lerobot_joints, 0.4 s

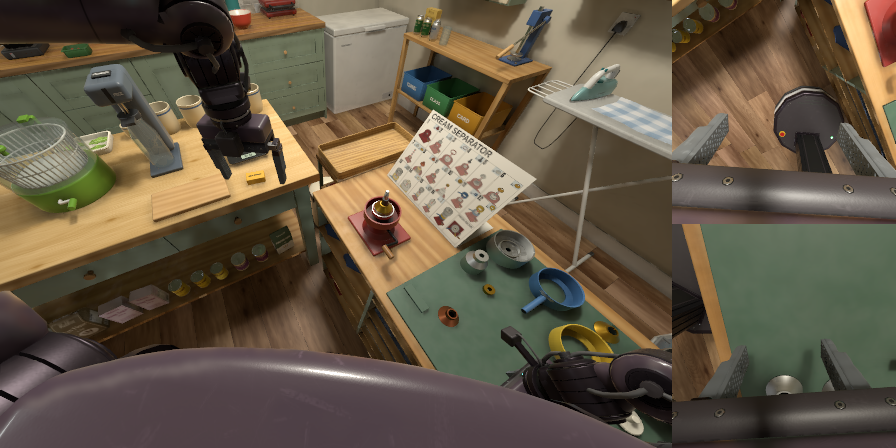R joints 83 116 -125 140 -59 -28 71, 169 -355 79, 0 0 -100, 57 -82 0, 72. L joints 145 38 -132 107 -76 38 147, 461 221 374, 0 0 -100, 0 -100 0, 110. Torso joints 781. Base. Camera 126 7 692, 58 7 -81, 12 -99 0
{"right_j1.pos": 83.3, "right_j2.pos": 116.0, "right_j3.pos": -124.6, "right_j4.pos": 140.3, "right_j5.pos": -58.8, "right_j6.pos": -27.9, "right_j7.pos": 70.8, "right_grip.pos": 66, "left_j1.pos": 144.8, "left_j2.pos": 38.3, "left_j3.pos": -131.5, "left_j4.pos": 106.5, "left_j5.pos": -76.4, "left_j6.pos": 37.9, "left_j7.pos": 147.2, "left_grip.pos": 100, "t1.pos": 780.7, "forward.pos": 0.0, "left.pos": 0.0, "turn_left.pos": 0.0}

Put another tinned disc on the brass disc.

{"right_j1.pos": 71.1, "right_j2.pos": 133.3, "right_j3.pos": -126.5, "right_j4.pos": 137.0, "right_j5.pos": -42.4, "right_j6.pos": -23.6, "right_j7.pos": 44.1, "right_grip.pos": 66, "left_j1.pos": 144.6, "left_j2.pos": 38.0, "left_j3.pos": -131.6, "left_j4.pos": 106.1, "left_j5.pos": -76.4, "left_j6.pos": 38.0, "left_j7.pos": 147.1, "left_grip.pos": 100, "t1.pos": 780.2, "forward.pos": 0.0, "left.pos": 0.1, "turn_left.pos": 0.0}
